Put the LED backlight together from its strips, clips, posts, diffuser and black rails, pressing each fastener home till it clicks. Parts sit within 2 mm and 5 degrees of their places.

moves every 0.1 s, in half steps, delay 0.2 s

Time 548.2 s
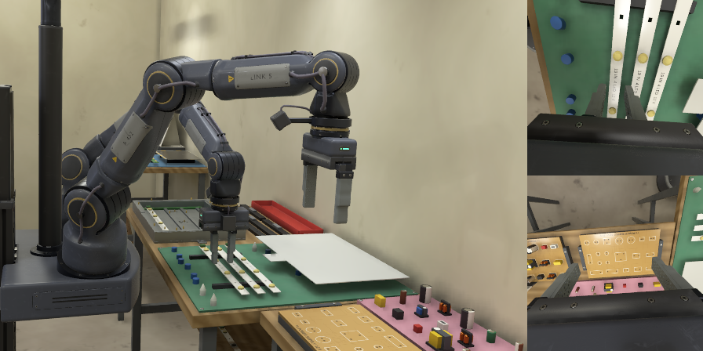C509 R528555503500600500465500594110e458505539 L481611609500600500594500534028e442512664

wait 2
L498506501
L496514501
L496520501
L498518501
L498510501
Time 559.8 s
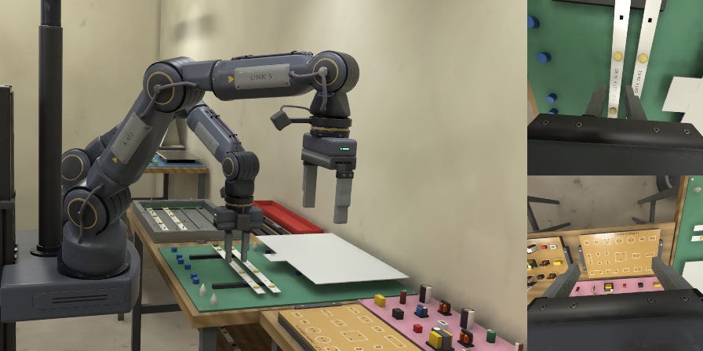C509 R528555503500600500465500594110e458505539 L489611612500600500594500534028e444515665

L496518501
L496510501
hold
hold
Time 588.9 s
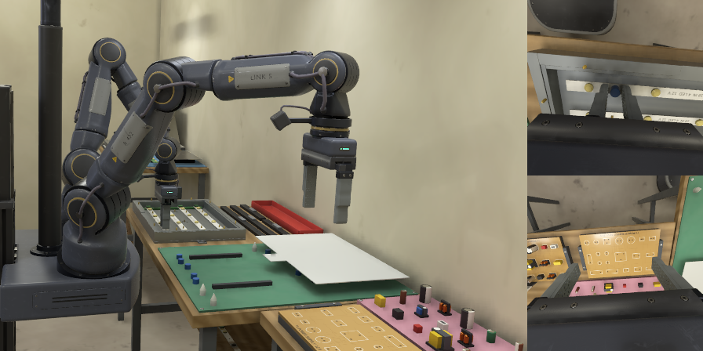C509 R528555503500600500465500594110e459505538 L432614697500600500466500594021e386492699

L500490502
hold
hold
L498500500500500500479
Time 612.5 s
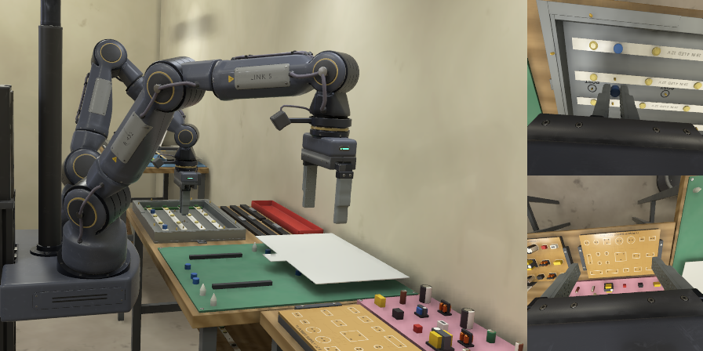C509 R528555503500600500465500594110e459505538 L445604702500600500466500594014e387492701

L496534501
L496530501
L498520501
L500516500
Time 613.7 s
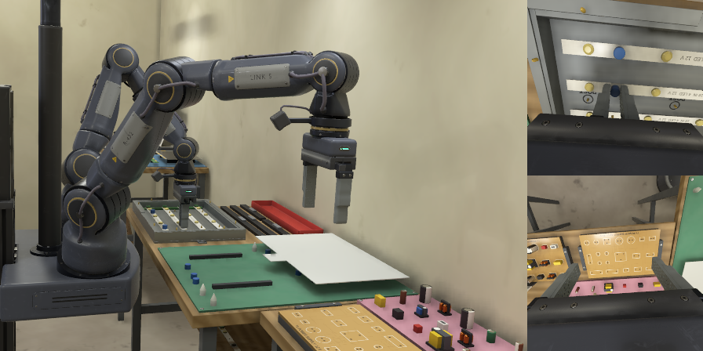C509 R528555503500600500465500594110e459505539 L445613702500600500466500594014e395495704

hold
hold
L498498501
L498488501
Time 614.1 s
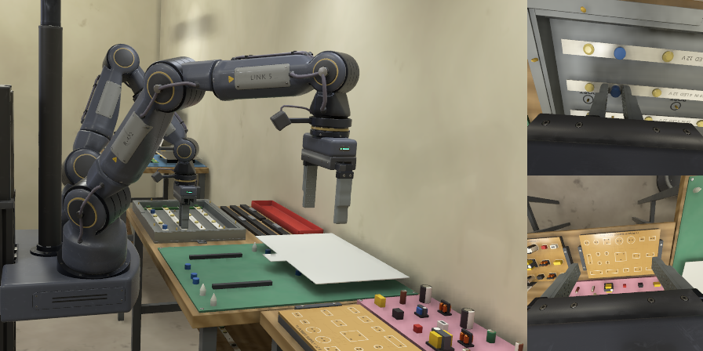C509 R528556503500600500465500594110e459505538 L445614701500600500466500594021e395495704

L500478502
L500480500
L498490500
hold
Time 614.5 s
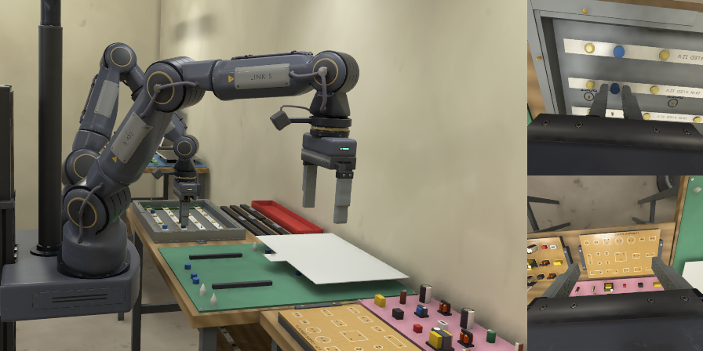C509 R528555503500600500465500594110e459505538 L445611702500600500466500594021e393494703

L500498502
L500498502500500500479
hold
hold
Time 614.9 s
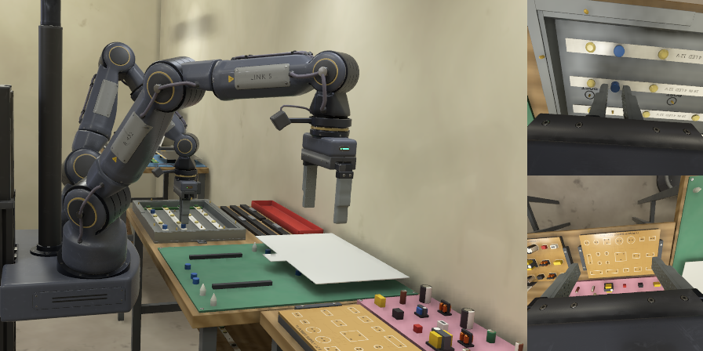C509 R528555503500600500465500594110e459505538 L445610702500600500466500594021e392494703

hold
hold
hold
L498500500
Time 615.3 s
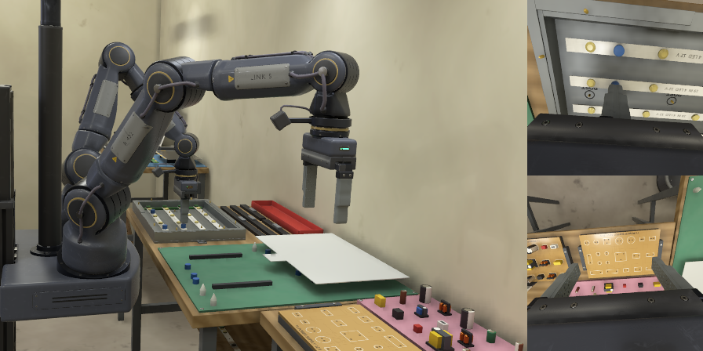C509 R528555503500600500465500594110e459505538 L445610702500600500466500594000e392494703

L498506500
L498510500
L498508501
hold
hold
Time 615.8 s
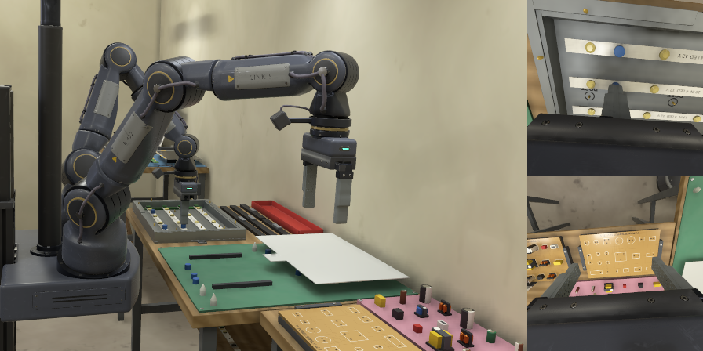C509 R528555503500600500465500594110e459505538 L445611702500600500466500594000e393494703

hold
L498506501
L498510501
L498516501
L498520501
L498524501500500500500
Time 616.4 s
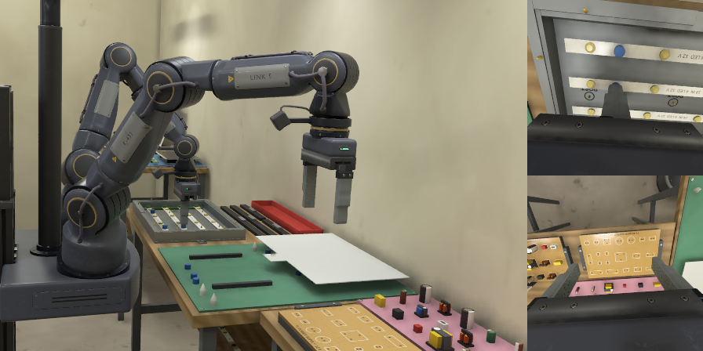C509 R528555503500600500465500594110e459505538 L446611702500600500466500594000e393494703

L498526501
hold
hold
L496506501
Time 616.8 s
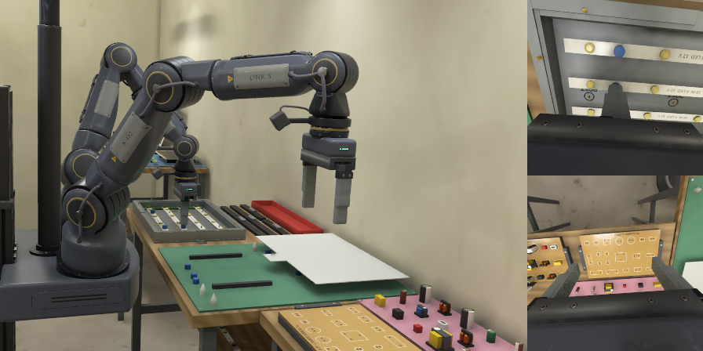C509 R528556503500600500465500594110e459505539 L445612702500600500466500594000e394494703

L497482497
L500450484
L504428464500500498528
L508444432
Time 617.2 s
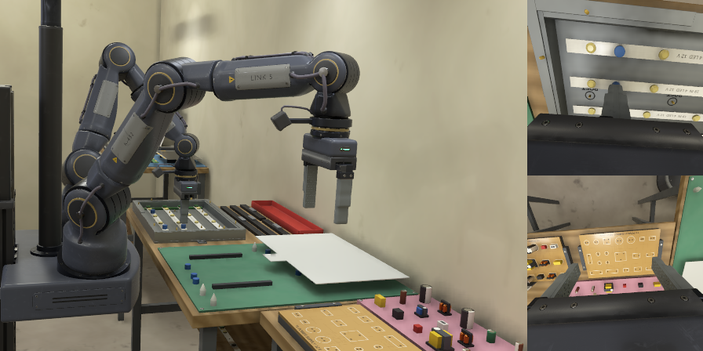C509 R528556503500600500465500594110e459505539 L446609701500600500466500594000e392494703

L514476405
L517498395
L515504393
L513506392
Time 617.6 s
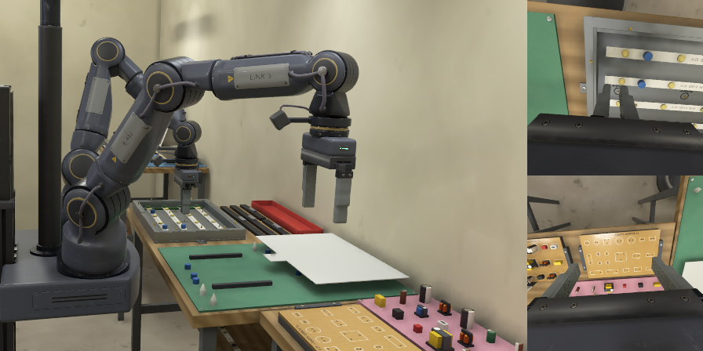C509 R528555503500600500465500594110e459505538 L448600685500600500466500594021e388491698

L515504393
L517504395e563508476
L517504395
L515504395
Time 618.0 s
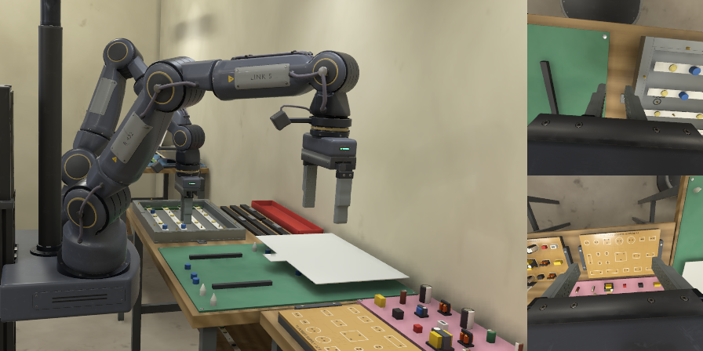C509 R528555503500600500465500594110e459505539 L452601661500600501466499594028e399492694

L515504393
L515504395
L515504395
L515504393
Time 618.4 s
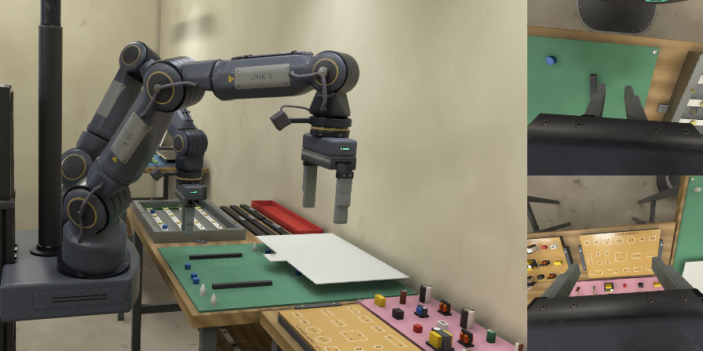C509 R528556503500600500465500594110e458505539 L456602638500600501466499594028e413494685

L515508401
L512524425
L506540448
L502540476
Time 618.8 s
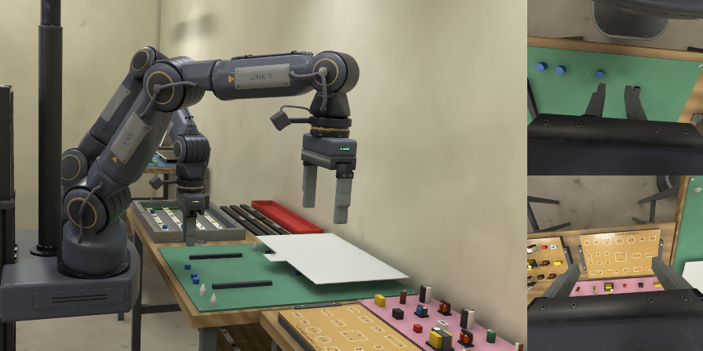C509 R528556503500600500465500594110e458505539 L459603618500600501466499594028e424497670

L500530492
L498516501
hold
hold
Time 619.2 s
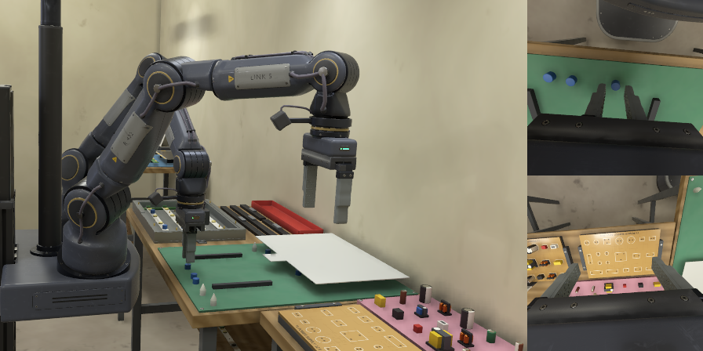C509 R528555503500600500465500594110e458505539 L460612611500600500466500594028e430501662

hold
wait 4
L498506501
L498514501
L498518501
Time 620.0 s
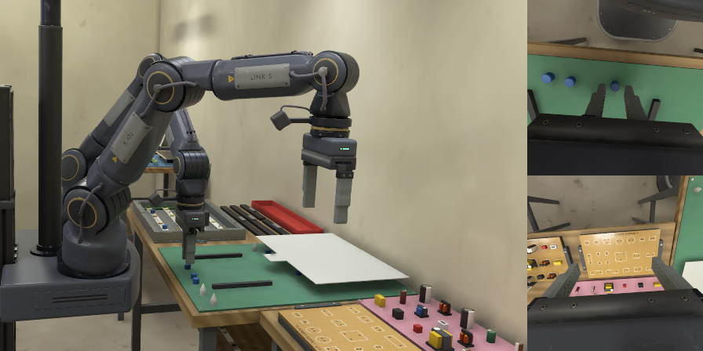C509 R528555503500600500465500594110e458505539 L460612611500600500466500594028e430502662

L498516500
L498510501
hold
hold
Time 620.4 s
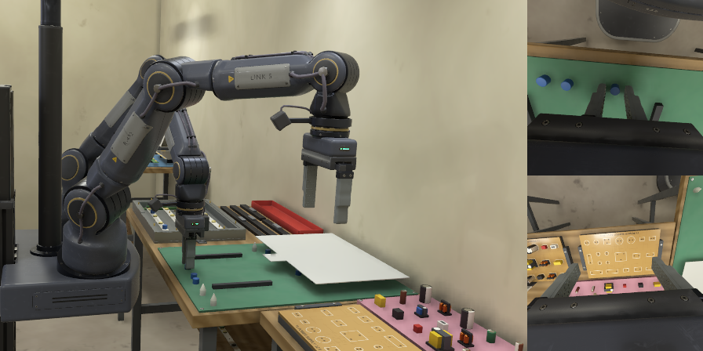C509 R528555503500600500465500594110e458505539 L460615611500600500466500594028e431503660

L498498500500500500472
hold
hold
L498500501
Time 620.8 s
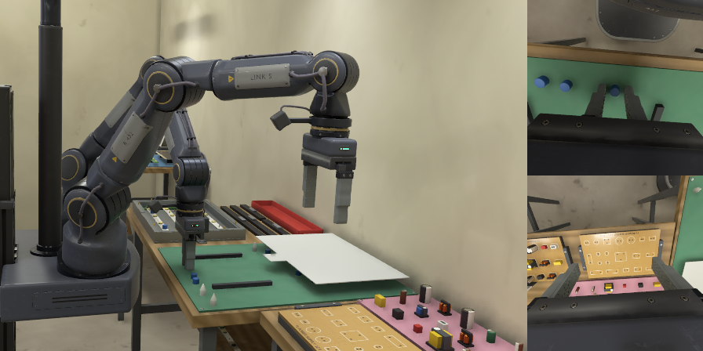C509 R528555503500600500465500594110e458505539 L460616611500600500466500594028e432503660

hold
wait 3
L498492501
L498482501
L498468501
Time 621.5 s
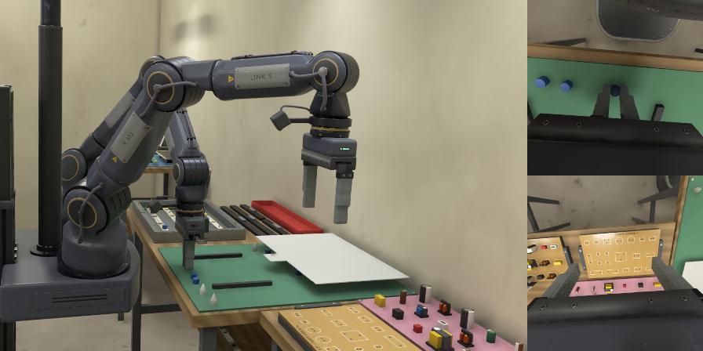C509 R528556503500600500465500594110e458505539 L460616611500600500466500594014e432503660

L497456503e486488523
L496440516
L492432535
L483452564
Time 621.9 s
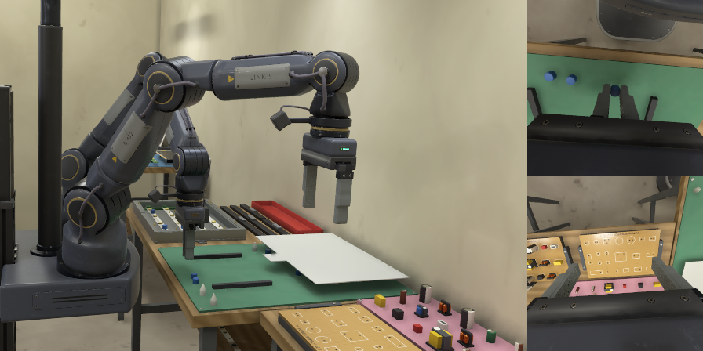C509 R528555503500600500465500594110e458505539 L460608612500600500466500594014e429501663

L476478591
L474496601
L473502605
L474502603
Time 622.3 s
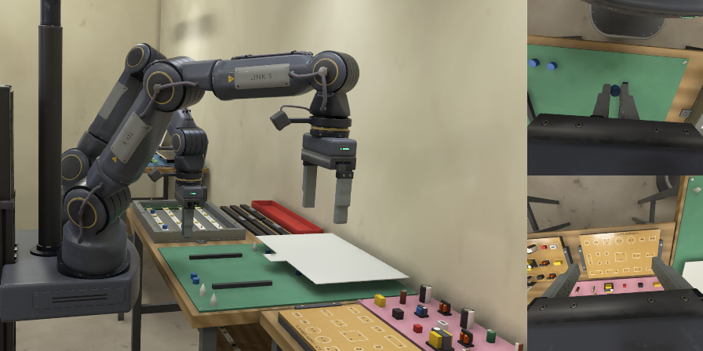C509 R528555503500600500465500594110e458505539 L456600627500600500466500594014e419495675

L473502605
L474502603
L474502603
L473502605
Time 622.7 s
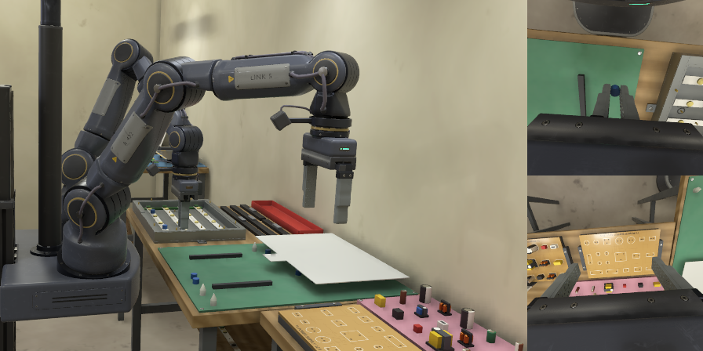C509 R528555503500600500465500594110e458505539 L451600650500600500466500594014e407492688

L473502605
L473502605
L475502605
L473502605
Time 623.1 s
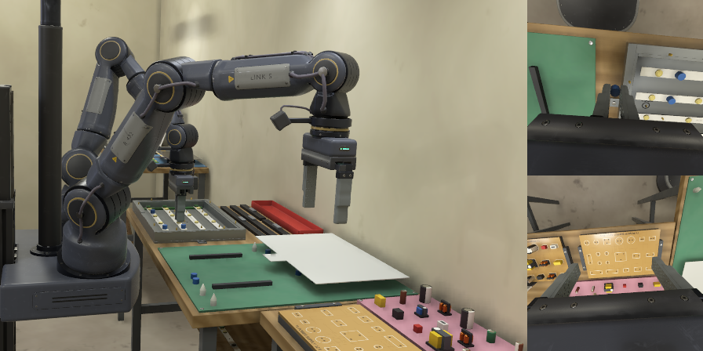C509 R528555503500600500465500594110e459505538 L446601672500600500466500594014e393491696

L474502603
L476502603
L476502603
L475502605
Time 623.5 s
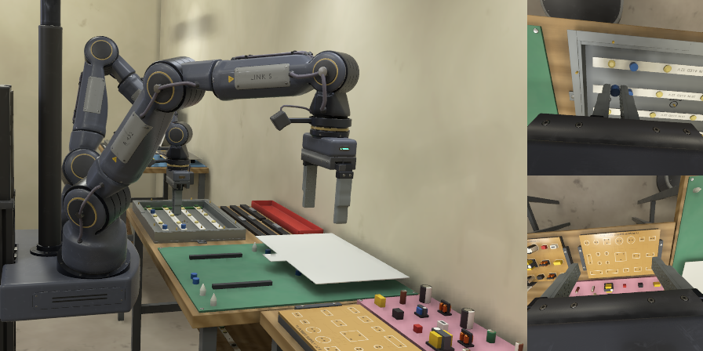C509 R528555503500600500465500594110e459505538 L440602695500600500466500594014e383491698

L474502603
L473502607
L475502605
L475504605
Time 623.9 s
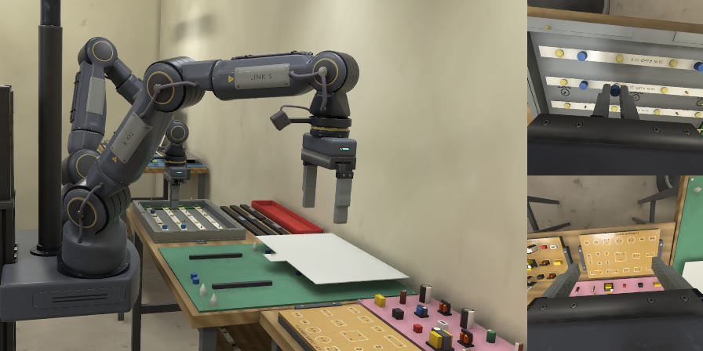C509 R528555503500600500465500594110e459505538 L435602717500600500466500594014e379491699

L474502601
L476502593
L480502586
L486502560
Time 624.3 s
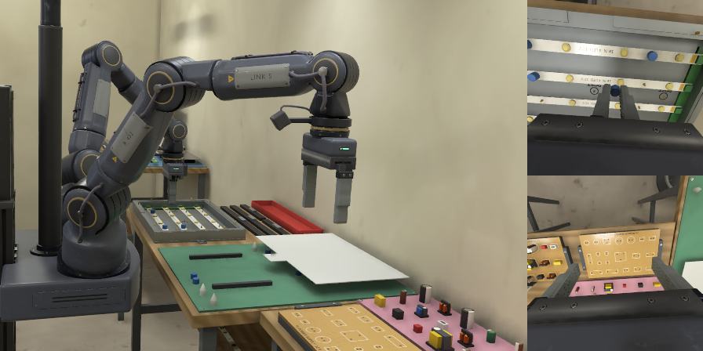C509 R528555503500600500465500594110e459505538 L430603740500600500466500594014e381493703

L489500537
L494500515
hold
L500498500
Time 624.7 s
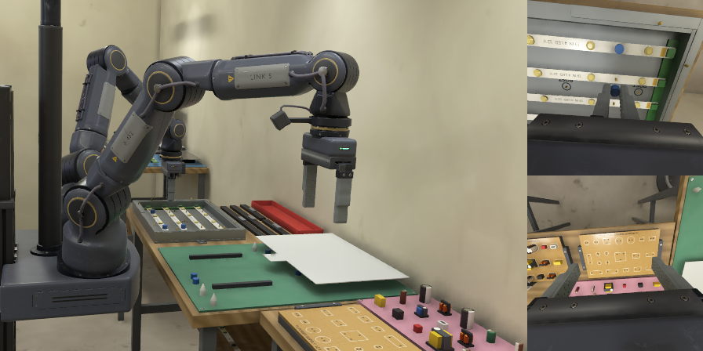C509 R528555503500600500465500594110e459505538 L427604751500600500466500594014e384496708

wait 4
L499500498
hold
hold
hold
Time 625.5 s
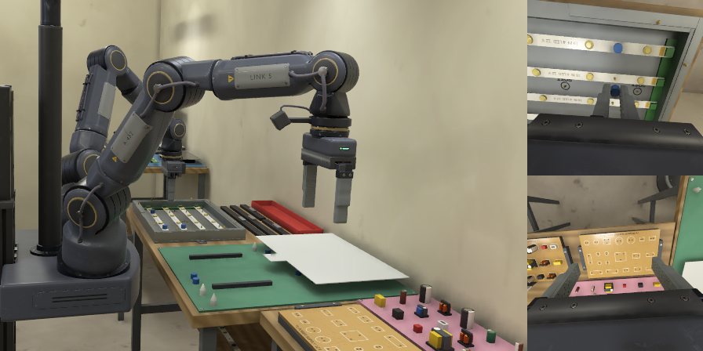C509 R528555503500600500465500594110e459505538 L427603751500600500466500594014e384496708

L498508501
L498518501
L498528500
L498534500
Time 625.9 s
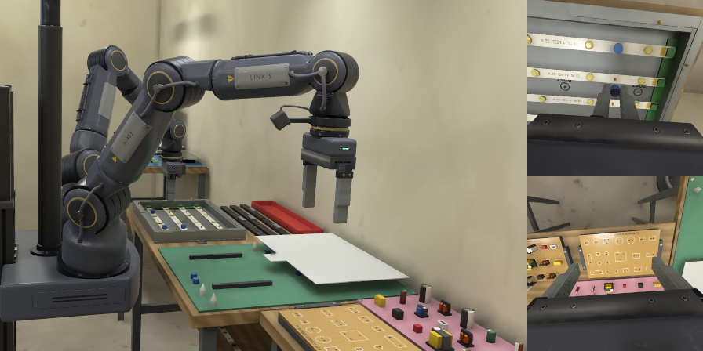C509 R528555503500600500465500594110e459505538 L427605751500600500466500594014e384496708

L498530500
L498524500
L498516500
L498514500
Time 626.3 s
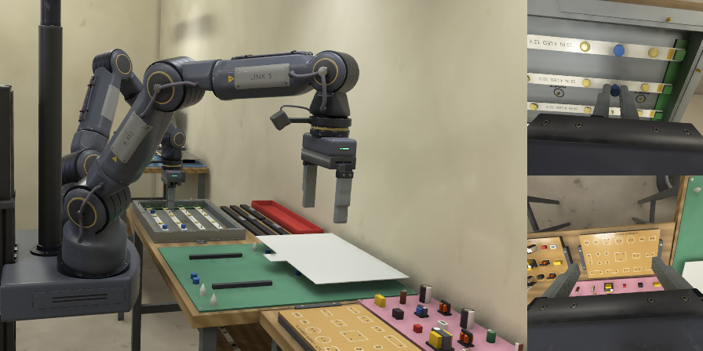C509 R528555503500600500465500594110e459505538 L428611751500600500466500594014e387498711

hold
hold
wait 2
L500502500500500500510
L500502500500500500507
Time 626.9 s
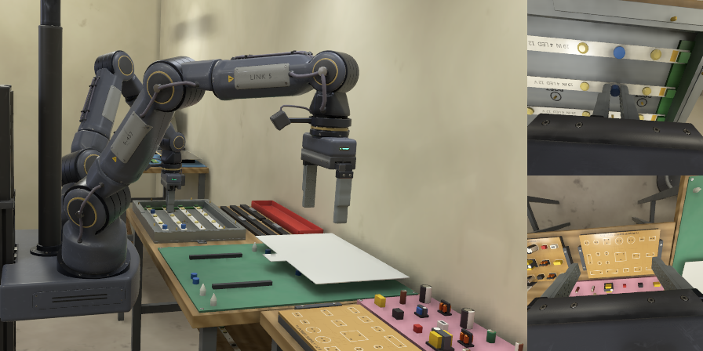C509 R528555503500600500465500594110e459505538 L427614751500600500466500594014e388499712

hold
hold
hold
hold
L496490501
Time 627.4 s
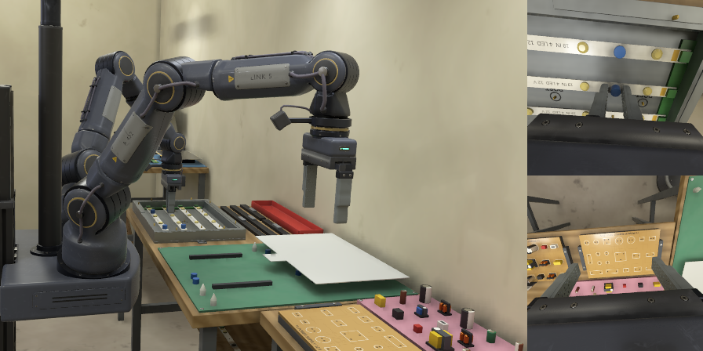C509 R528555503500600500465500594110e459505538 L428614751500600500466500594021e389499713

L496480501
L498478500
L499486498
L500494500
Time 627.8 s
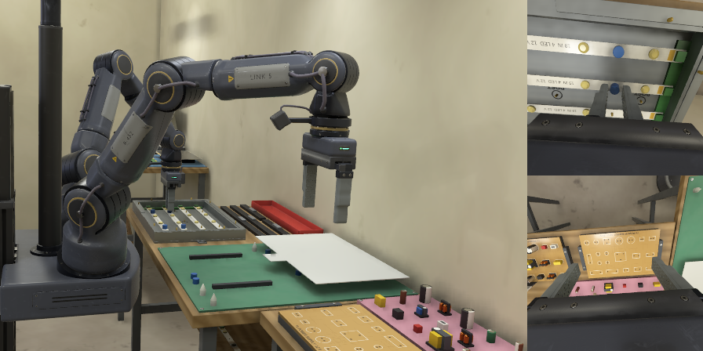C509 R528555503500600500465500594110e459505538 L427611751500600500466500594021e388498712

hold
hold
L498498500500500500479
hold
hold
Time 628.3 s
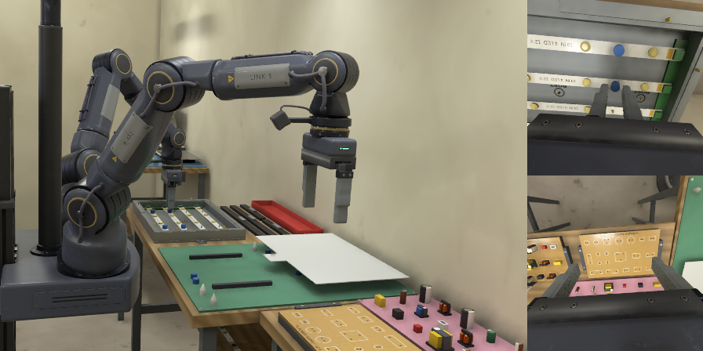C509 R528555503500600500465500594110e459505538 L428610751500600500466500594021e387498711

hold
hold
hold
L498502500
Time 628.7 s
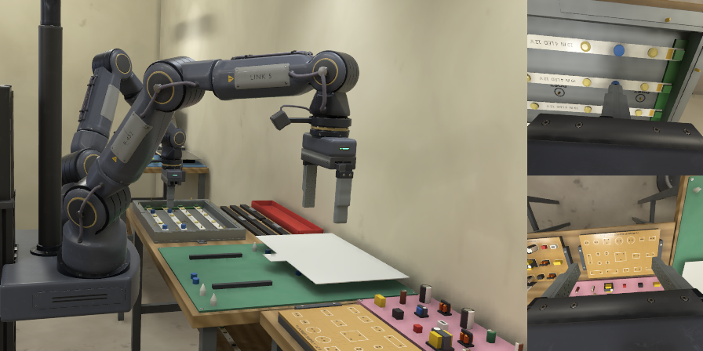C509 R528555503500600500465500594110e459505538 L428610751500600500466500594000e387498711

L498506500
L496510499
hold
L498502501
hold
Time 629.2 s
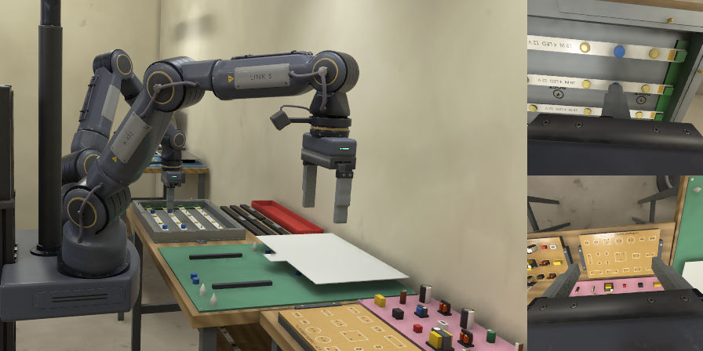C509 R528555503500600500465500594110e459505538 L427611751500600500466500594000e387498711

hold
L498506501
L498510501
L498514500
L498518500
L498522500
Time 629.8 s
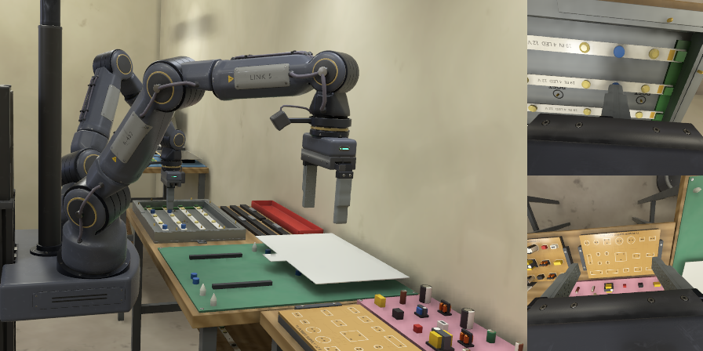C509 R528555503500600500465500594110e459505538 L427611751500600501466500594000e388498711

L498524501
hold
hold
hold
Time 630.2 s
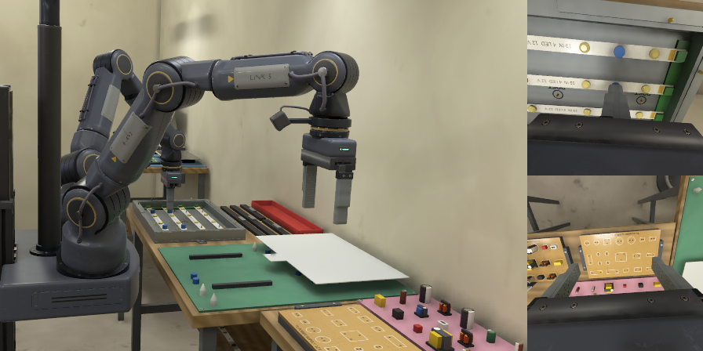C509 R528556503500600500465500594110e459505538 L427612751500600501466499594000e388498712

L498504501
L499482498
L502448484500498500500
L506426465500496500528
L514444433500492500500
